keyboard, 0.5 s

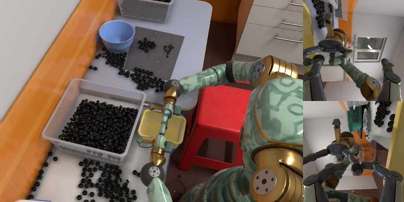R 60 766 480, -22 0 -98, 0 100 0, 21, tips 0 -17 84, 0 15 85. L 62 720 489, 22 -10 97, -2 -99 -10, 83, tips 0 50 96, 0 -51 95. Camera 1604, 2 79 61, 100 -3 0

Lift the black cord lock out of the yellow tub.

R> s1 x1 index 0 1 -1 L> index 0 1 1
